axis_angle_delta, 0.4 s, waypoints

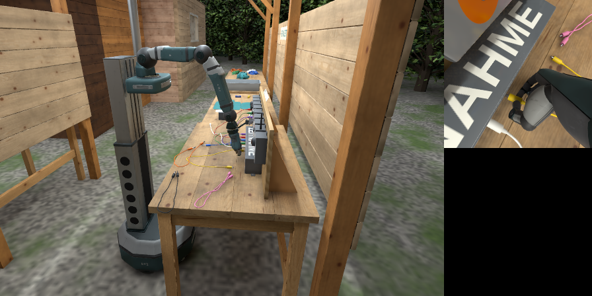R 610 -77 874, 26 56 -79, -2 -81 -59, 1, tips 17 36 105, 18 59 107, 6 45 62. Base. Camera 622 -1512 1509, -8 92 -39, 100 9 1

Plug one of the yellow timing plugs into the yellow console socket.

position: -0.8 0.0 0.0; rotation: -0.36 -0.48 0.80 0.2; gripper: 0.0; thumb: 0.3 1.0 -0.5; index: 0.2 -0.9 -0.4; middle: 0.0 0.0 0.1
base: 0.0 0.0 0.0
